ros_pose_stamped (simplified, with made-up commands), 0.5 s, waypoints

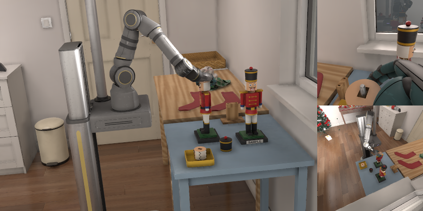R 448 0 284, 5 74 -67, 100 -8 -1, 50, tips 14 5 105, 19 67 105, 4 68 105. Base. Camera 139 -1852 822, 4 95 -32, 99 -7 -8
pose: {position: {x: 0.4485, y: 0.0003, z: 0.2843}, orientation: {x: -0.673, y: -0.620, z: -0.292, w: 0.279}}
gripper: {position: 0.0501}
thumb: {thumb_x: 0.0139, thumb_y: 0.0047, thumb_z: 0.1046}
index: {index_x: 0.0186, index_y: 0.0671, index_z: 0.1053}
middle: {middle_x: 0.0044, middle_y: 0.0676, middle_z: 0.1052}
base: {forward: 0.0000, left: 0.0000, turn_left: 0.000}

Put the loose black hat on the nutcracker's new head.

pose: {position: {x: 0.4503, y: -0.0285, z: 0.3063}, orientation: {x: -0.666, y: -0.648, z: -0.260, w: 0.263}}
gripper: {position: 0.0756}
thumb: {thumb_x: 0.0130, thumb_y: -0.0054, thumb_z: 0.1047}
index: {index_x: 0.0177, index_y: 0.0839, index_z: 0.1053}
middle: {middle_x: 0.0034, middle_y: 0.0835, middle_z: 0.1052}
